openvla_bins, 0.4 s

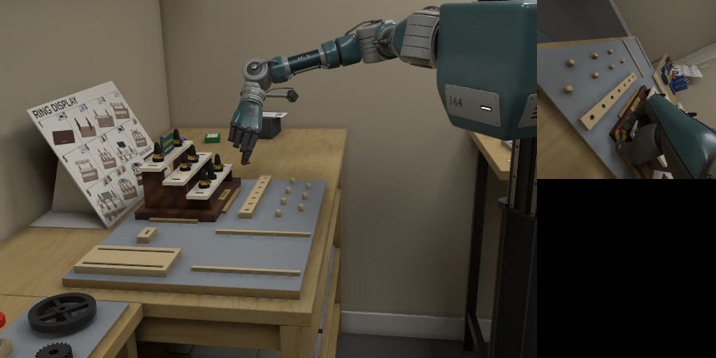R -59 -54 1469, -25 93 29, 4 30 -95, 9, tips 15 30 124, 16 64 125, 6 44 69, -10 40 62, -21 40 56. Base. Camera 478, -4 -95 -30

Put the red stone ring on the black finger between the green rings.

100 106 71 126 76 111 0 128 128 128 128 128 128 128 128 128 127 128 127 128 128 128 128 128 128
